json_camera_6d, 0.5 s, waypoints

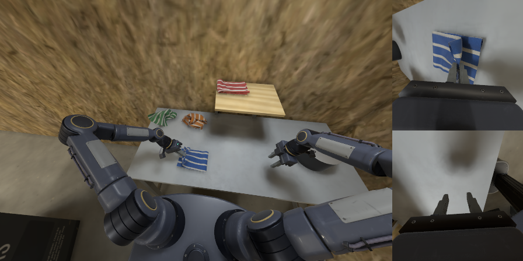R 405 163 696, -22 58 78, -14 78 -62, 44. L -81 152 825, 61 57 55, -77 27 58, 5. Base. Head 8 52. Camera 791, 0 -61 -79
{"right": {"position": [0.405, 0.163, 0.696], "rotation": [0.965, 0.243, 0.095, -0.135, 0.777, -0.615], "gripper": 0.044}, "left": {"position": [-0.081, 0.152, 0.825], "rotation": [-0.177, 0.775, -0.607, -0.770, 0.275, 0.576], "gripper": 0.005}, "base": [0.000, 0.000, 0.000], "head": [0.141, 0.907]}

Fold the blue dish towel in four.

{"right": {"position": [0.406, 0.163, 0.696], "rotation": [0.965, 0.243, 0.095, -0.135, 0.777, -0.615], "gripper": 0.044}, "left": {"position": [-0.091, 0.161, 0.839], "rotation": [-0.174, 0.777, -0.605, -0.758, 0.287, 0.586], "gripper": 0.004}, "base": [0.000, 0.000, 0.000], "head": [0.138, 0.907]}
